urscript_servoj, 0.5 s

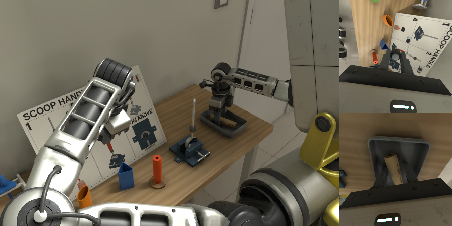R joints 68 28 -66 62 -113 98 3, 548 -228 18, -8 -4 -100, 45 -90 0, 43. L joints 138 64 -113 116 -83 89 147, 428 292 282, 38 7 -92, 91 12 39, 26. Torso joints 379. Base. Camera -121 462 769, 66 -44 -61, -55 -83 0
servoj([1.1940, 0.4821, -1.1455, 1.0781, -1.9753, 1.7126, 0.0530]) # right
rq_move(155) # right
servoj([2.4054, 1.1174, -1.9734, 2.0236, -1.4458, 1.5452, 2.5575]) # left
rq_move(194) # left
set_torso([0.379])
set_base([0.000, 0.000, 0.0000])

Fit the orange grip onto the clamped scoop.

servoj([1.2474, 0.5327, -1.1098, 1.2226, -1.9227, 1.8104, 0.1176]) # right
rq_move(116) # right
rq_move(220) # left
